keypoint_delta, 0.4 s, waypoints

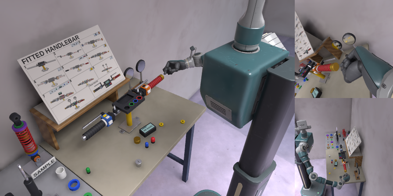R 81 772 1202, -61 27 -75, -78 0 63, 0, tips 22 45 80, 17 48 124, 7 43 75, -10 40 66, -22 39 60. Base. Camera 924, -2 62 78, 100 3 0

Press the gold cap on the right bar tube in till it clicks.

R509528479467451516471451521t499499500i500501500m500500500r500500500l500500500 B500500500
